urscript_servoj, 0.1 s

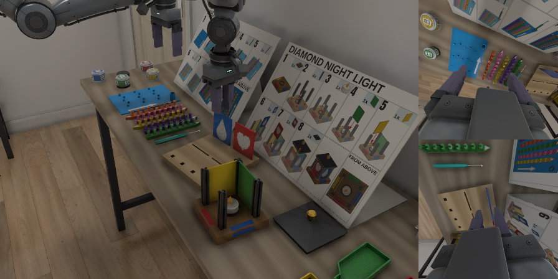R joints 78 30 -100 69 -72 -4 39, 559 -238 127, -1 0 -100, 100 0 -1, 27. L joints 36 -11 -16 71 2 -108 18, 591 58 203, 0 0 -100, 0 -100 0, 94. Torso joints 615. Base. Camera -36 -916 592, 53 65 -54, 77 -63 0
servoj([1.3542, 0.5297, -1.7405, 1.1971, -1.2501, -0.0691, 0.6723]) # right
rq_move(181) # right
servoj([0.6235, -0.1938, -0.2770, 1.2438, 0.0268, -1.8931, 0.3111]) # left
rq_move(0) # left
set_torso([0.615])
set_base([0.000, 0.000, 0.0000])

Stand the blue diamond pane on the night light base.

servoj([1.3451, 0.5240, -1.7438, 1.1904, -1.2367, -0.0802, 0.6744]) # right
servoj([0.6242, -0.1943, -0.2760, 1.2430, 0.0268, -1.8927, 0.3105]) # left
